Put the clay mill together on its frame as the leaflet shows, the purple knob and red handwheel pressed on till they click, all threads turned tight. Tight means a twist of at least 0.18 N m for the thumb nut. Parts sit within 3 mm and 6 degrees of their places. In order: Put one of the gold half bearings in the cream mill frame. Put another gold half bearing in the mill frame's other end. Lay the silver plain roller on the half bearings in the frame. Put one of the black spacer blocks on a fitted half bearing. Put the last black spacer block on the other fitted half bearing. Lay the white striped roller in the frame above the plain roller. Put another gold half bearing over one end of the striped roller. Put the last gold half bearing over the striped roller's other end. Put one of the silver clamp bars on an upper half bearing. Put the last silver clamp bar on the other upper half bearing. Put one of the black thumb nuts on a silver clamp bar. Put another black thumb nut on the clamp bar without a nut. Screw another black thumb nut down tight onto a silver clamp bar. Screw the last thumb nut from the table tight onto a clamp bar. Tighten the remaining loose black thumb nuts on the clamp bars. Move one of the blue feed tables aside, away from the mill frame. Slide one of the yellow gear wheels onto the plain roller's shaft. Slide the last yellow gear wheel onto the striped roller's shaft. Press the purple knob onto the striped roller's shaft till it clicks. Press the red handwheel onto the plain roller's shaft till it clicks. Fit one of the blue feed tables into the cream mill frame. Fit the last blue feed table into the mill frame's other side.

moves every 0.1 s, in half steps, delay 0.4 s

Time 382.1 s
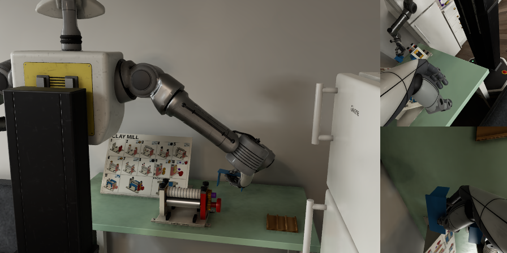C512 R547634649441510580506600492000t518544633i524559635m507557636r489552631e543579529 L356640653500600499414500551035t514475634i526423636m506423635r489457571e275575610

R491420488499498497500t503535481e508484498
R495468493t503535481
Rt503535481
Rt503535481
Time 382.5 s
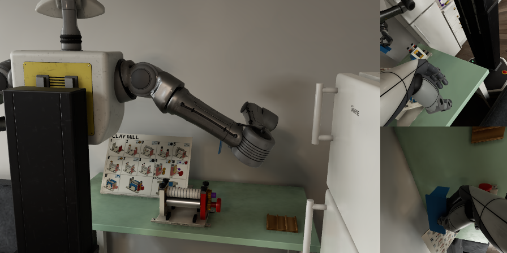C512 R547596649442510580505599491000t518544633i524559635m507557636r489552631e547570525 L356640653500600499414500551035t514475634i526423636m506423635r489457571e275575610

Rt503535481
Rt502535481
Rt502535481
R496496498t502535481m499484490
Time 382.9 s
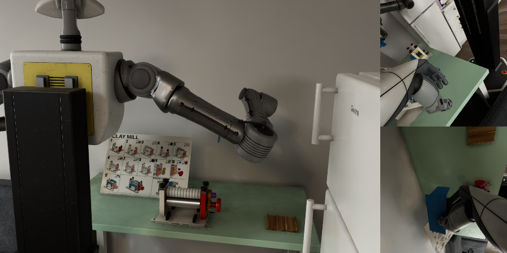C512 R546586648441512580507599491000t518544633i524559635m507557636r489552631e548567525 L356640653500600499414500551035t514475634i526423636m506423635r489457571e275575610

Rt502535481
Rt502535481
Rt502535481i496476487
Rt502535481
R496498498t502535481
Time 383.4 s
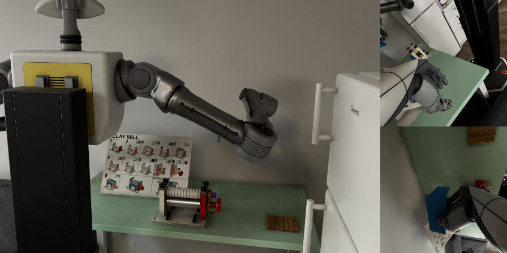C512 R546586647441511580506599491000t518544633i524559635m505557636r489552631e548568525 L356640653500600500414500551035t514475634i526423636m506423635r489457571e275575610

R487506495t501535481
R472516489502496501500t501535481m503484491
R454528484502494501500t501535481
R442538480500494500500t501535481
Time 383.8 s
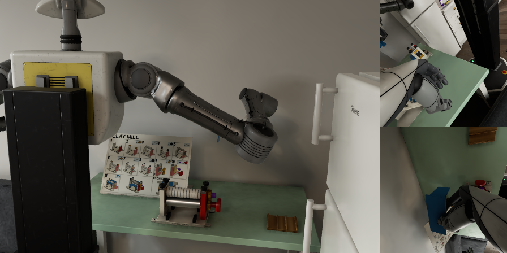C512 R546585648441511580506599491000t518544633i524559635m503556635r489552631e548568525 L356640653500600500414500551035t514475634i526423636m506423635r489457571e275575610

R433546477501492498500t500535481
R426550476500492500500t500535481
R428548477500492500500t500535481
R430546478500492500500t500535481
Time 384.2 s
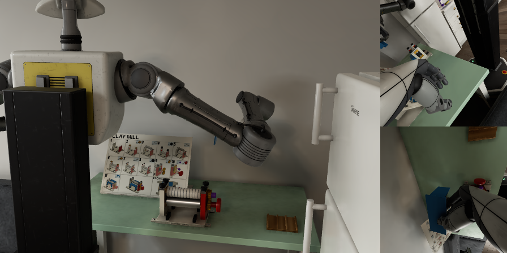C512 R539590645439510578506599492000t518544633i524558635m504556636r489552631e545571521 L356640653500600499414500551035t514475634i526423636m506423635r489457571e275575610

R442538480500492500500t500534481
R454530484500494500500t499534481
R472516489t499535481
Rt499535481
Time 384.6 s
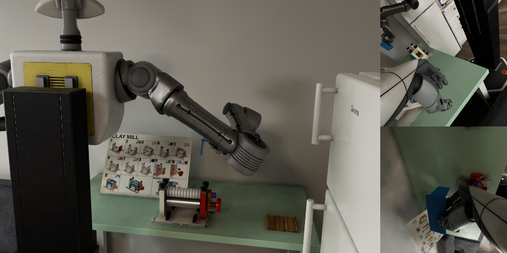C512 R526600641435511575507599492000t518544633i524558635m504556636r489552631e541576517 L356640653500600500414500551035t514475634i526423636m506423635r489457571e275575610

Rt499535481
Rt499535481
Rt499535481
Rt498535481
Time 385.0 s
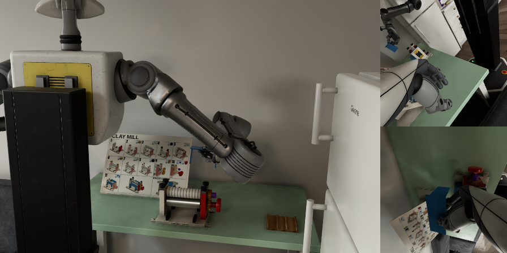C512 R516607638432511572507599493000t518544633i524558635m504556636r489552631e537580515 L356640653500600500414500551035t514475634i526423636m506423635r489457571e275575610

R499500497t498535481
R501500498t498535481
Rt498534482i496476487
Rt498534482
Rt498534482
Rt497534482m501484490
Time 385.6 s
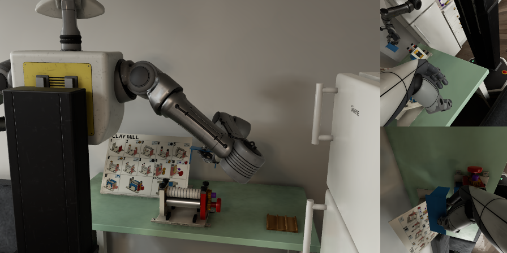C512 R516607638432511572507599492000t518544633i524558635m504556636r489552631e537579514 L356640653500600500414500551035t514475634i526423636m506423635r489457571e275575610

Rt497534482 B500499498
Rt497534482m500485491 B501491486
Rt497534482m498486492 B501480468
Rt497535482m498487493 B501471453
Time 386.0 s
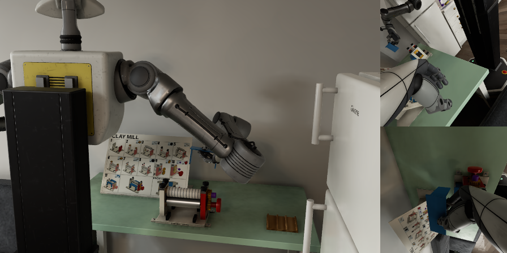C512 R516607638432511572507599492000t518544633i524558635m504556635r489552631e537579515 L356640653500600500414500551035t514475634i526423636m506423635r489457571e275575610

Rt497535481m496488493 B501466446
Rt497535481 B501467448
Rt497534482m497486493 B501474459
Rt497534482m500484491 B501486477
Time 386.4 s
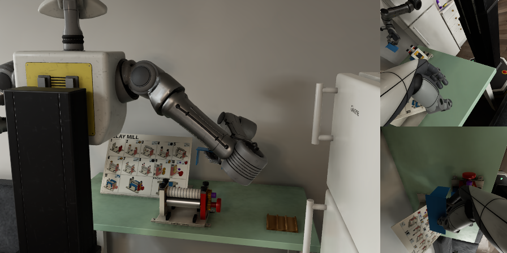C512 R530606628438511578507599492000t517544633i524558635m510557636r489552631e542579502 L372640656501600499419501558035t514475634i526423636m506423635r489457571e289575619

Rt497534482
Rt496534481m499485491
Rt496535482m500484491
Rt496535482
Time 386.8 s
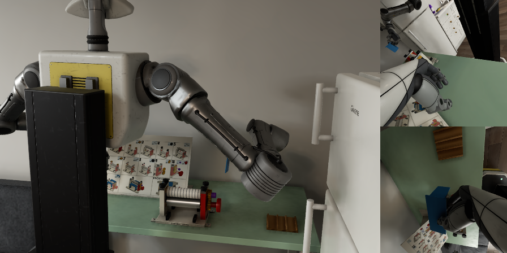C512 R553608609448510585505599491000t517544633i524558635m506557636r489552631e547579484 L399639656499600500426500568035t514475634i526423636m506423635r489457571e309575630

Rt496535481m500485491
Rt496535482m498486492
Rt496535482m500485491
Rt496535482m502483489
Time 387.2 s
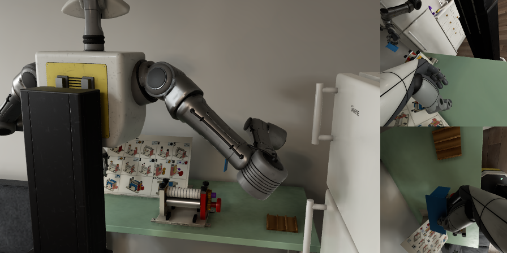C512 R550607610448511585506599491000t517543633i524558635m507556636r489552631e546579484 L397640657500600499426501568035t514475634i526423636m506423635r489457571e309575631

Rt495535482m503482489
Rt495535481m501484490
R490502490t495535481m499487493
R471506478500496500500t495535481m498488493
